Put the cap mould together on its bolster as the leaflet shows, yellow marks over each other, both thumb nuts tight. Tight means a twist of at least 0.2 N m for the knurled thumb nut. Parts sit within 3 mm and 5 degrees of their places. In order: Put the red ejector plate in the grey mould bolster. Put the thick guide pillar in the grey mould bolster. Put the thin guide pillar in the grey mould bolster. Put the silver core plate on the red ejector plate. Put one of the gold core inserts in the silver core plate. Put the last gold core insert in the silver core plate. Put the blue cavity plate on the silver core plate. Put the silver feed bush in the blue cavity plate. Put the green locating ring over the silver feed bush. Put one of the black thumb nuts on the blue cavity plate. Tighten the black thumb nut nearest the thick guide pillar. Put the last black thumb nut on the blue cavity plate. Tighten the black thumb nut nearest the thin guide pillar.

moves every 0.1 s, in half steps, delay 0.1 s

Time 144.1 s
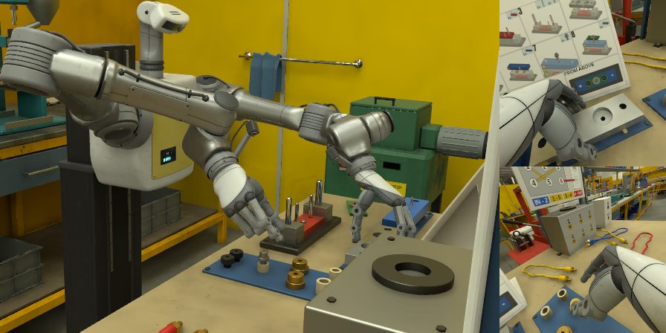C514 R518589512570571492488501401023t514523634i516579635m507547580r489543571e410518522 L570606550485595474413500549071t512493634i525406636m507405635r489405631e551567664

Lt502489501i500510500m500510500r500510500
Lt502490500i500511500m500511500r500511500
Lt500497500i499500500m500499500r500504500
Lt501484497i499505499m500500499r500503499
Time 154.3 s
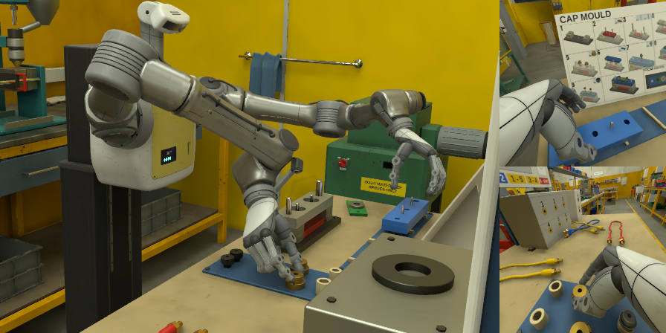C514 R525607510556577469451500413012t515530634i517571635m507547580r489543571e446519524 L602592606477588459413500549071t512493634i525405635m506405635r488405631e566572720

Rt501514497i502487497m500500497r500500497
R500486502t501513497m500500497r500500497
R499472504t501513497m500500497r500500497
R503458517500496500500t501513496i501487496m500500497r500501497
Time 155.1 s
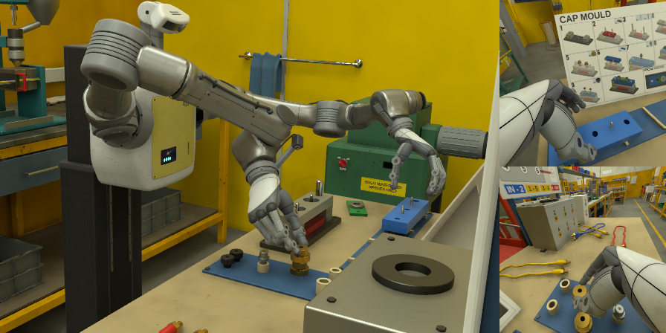C514 R528595520559577475460500408011t515531634i516570635m507547571r489545562e443515525 L602592606477588459413500549071t512493634i525405635m506405635r488405631e566572720

R530456614500470500500t501514497e534470525
R525464615500470500500t501514497r500502499e537474526
R523468615500470498500t501514497m500501499e541474529
R520472619500470498500t501514496e545476532
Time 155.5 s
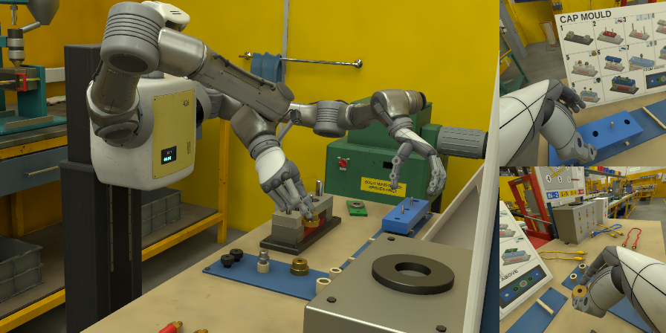C514 R534587544563577487480499402011t515531634i516570635m507548568r489546560e449507530 L602592606477588459413500549071t512493634i525405635m506405635r488405631e566572720

R518476620502470500500t501514496e546478534
R516482622502470500500t500514496e551478539
R512486621500470500500t500513496
R508492610500472500500t500513496
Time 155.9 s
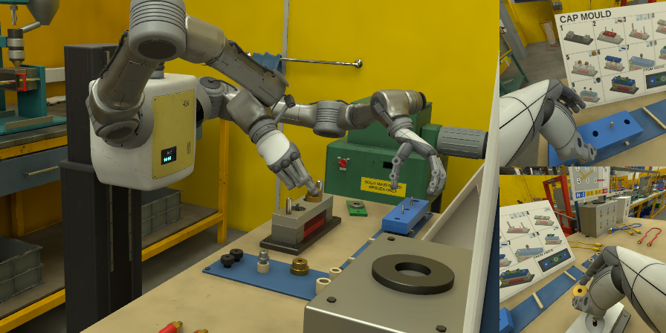C514 R538583570564577501501500400012t515531634i516570635m507549568r489547560e459502538 L602592606477588459413500549071t512493634i525405635m506405635r488405631e566572720

R505500595502476500500t500513496
R502510568502482500500t500514496
R501518543502488500500t500514496
R500512520t500514496
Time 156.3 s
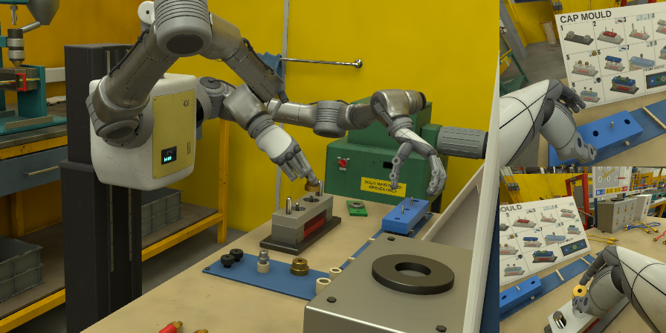C514 R539584587563577510516500401012t515531634i516570635m507549568r489547560e469500546 L602592607477588459413500549071t512493634i525405635m506405635r488405631e566572720

Rt500514496
R496498499t500514496
Rt500514496e500498502
Rt500514496
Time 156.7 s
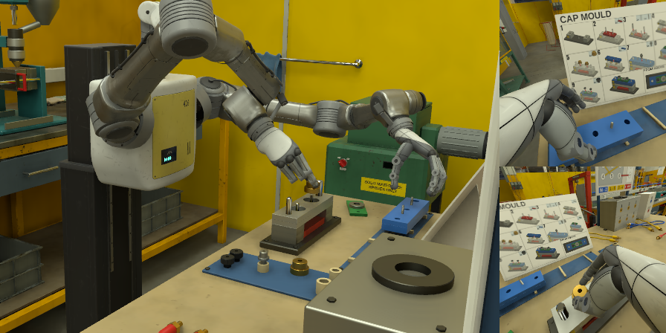C514 R539586589563577512518500402012t515531634i516570635m507549568r489547560e472501547 L602592606477588459413500549071t512493634i525405635m506405635r488405631e566572720

Rt500514496
Rt500514496
Rt500514496
Rt500514496
R496498499t500514496
Rt500514496
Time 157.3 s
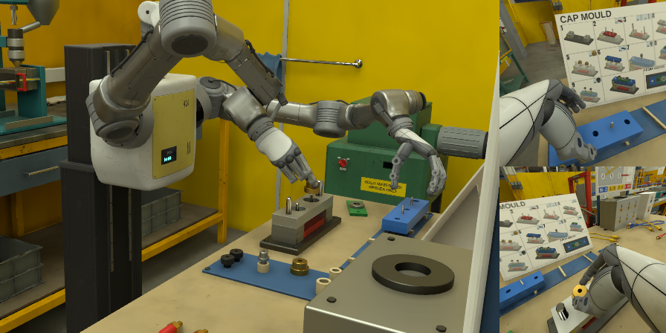C514 R539586589563577512518500402012t515531634i516570635m507549568r489547560e472500548 L602592606477588459413500549071t512493634i525405635m506405635r488405631e566572720

R498498500t500514496
Rt500514496
Rt499514496
R498500500498500498500t499514496
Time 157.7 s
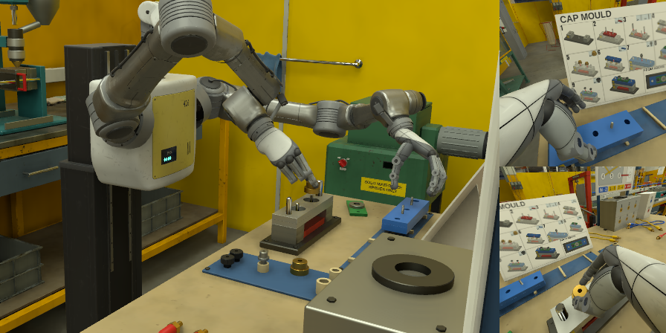C514 R539586589563577512518500402012t515531634i516570635m507549568r489547560e471500547 L602592606477588459413500549071t512493634i525405635m506405635r488405631e566572720

R496502499t499514496
R496506501t499514496
R496508501t499514496
R498510500t499514496
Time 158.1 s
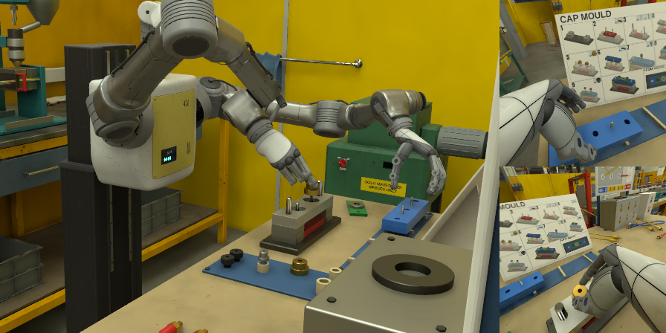C514 R539587589564576511518500402012t515531634i516570635m507549568r489547560e472501547 L602592606477588459413500549071t512493634i525405635m506405635r488405631e566572720

R498510500t499514496
R498508502t499514496
R498508502t499514496
R498508502500504500500t499514496
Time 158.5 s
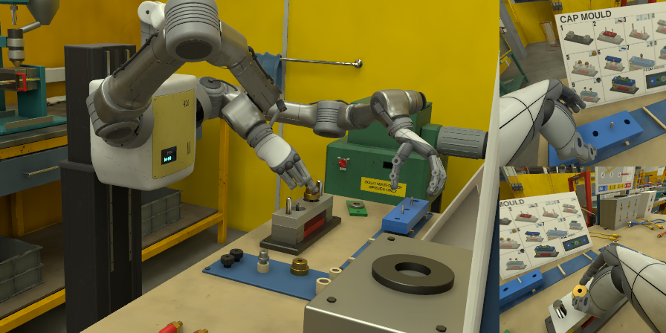C514 R539589589564576511518500402012t515531634i516570635m507549568r489547560e474502548 L602592606477588459413500549071t512493634i525405635m506405635r488405631e566572720

R498506502500518500500t499514496
R497504505500532500500t499514496
R499502506500540500500t499514496
R499500506500540500500t499513496
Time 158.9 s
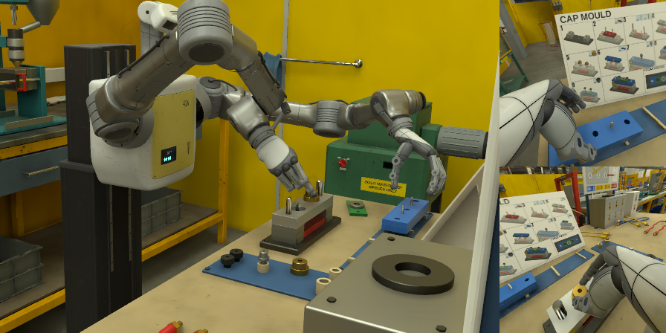C514 R539591589564576501502500400012t515531634i516570635m507549568r489547560e480504551 L602592606477588459413500549071t512493634i525405635m506405635r488405631e566572720

R499500506500538500500t499514496
R499502506498534500500t499514496e539512537
R497508504500520500500t499514496
R498510500t499514496
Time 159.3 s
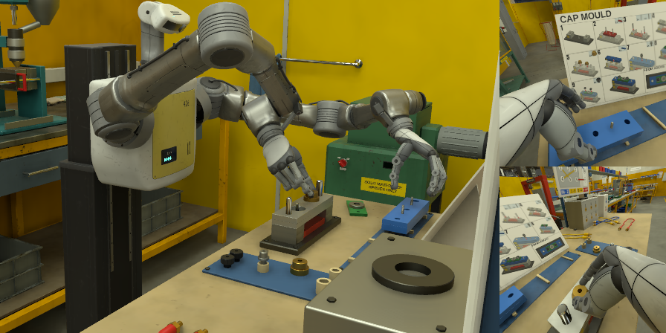C514 R539591589563576484477499403012t515531634i516570635m507549568r489547560e489506560 L602592606477588459413500549071t512493634i525405635m506405635r488405631e566572720

R496510497t499514496
R496506499t499514496
Rt499514496
Rt499514496
